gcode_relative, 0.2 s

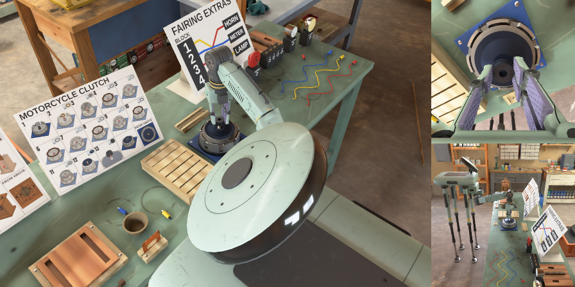R 609 -445 946, 0 0 -100, -50 -87 0, 31. Base. Camera -54 291 1837, 47 -51 -72, -74 -67 -1

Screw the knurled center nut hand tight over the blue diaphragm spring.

G91 G1 X0.0 Y-0.2 Z-5.0 A0.0 B0.0 C0.0 S20.6
